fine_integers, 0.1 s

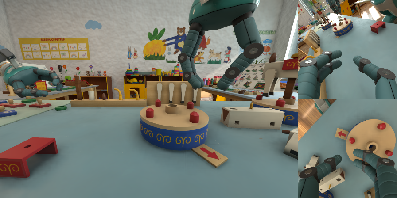R 381 -78 123, 0 0 -100, 54 84 0, 22, tips 0 -20 145, 12 19 147, -12 19 147. L 471 355 91, -14 -93 -35, -83 30 -47, 23, tips 0 21 146, 12 -19 146, -12 -19 147. Base. Head 6 12. Camera 178 10 128, 97 11 -21, 11 -99 0
38063,-7781,12304,-8861,-30116,-68,2201,0,-2001,14539,1152,1919,14672,-1151,1901,14670,47086,35456,9133,9314,-19473,12394,2267,0,2066,14592,1152,-1919,14610,-1151,-1902,14678,0,0,0,1106,2092

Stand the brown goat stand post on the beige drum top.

38063,-7782,12504,-8863,-30119,-55,2215,0,-2034,14535,1151,1922,14679,-1152,1887,14675,47085,35457,9332,9313,-19476,12394,2226,0,2062,14597,1151,-1930,14605,-1152,-1857,14672,-2,0,-3,1103,2091
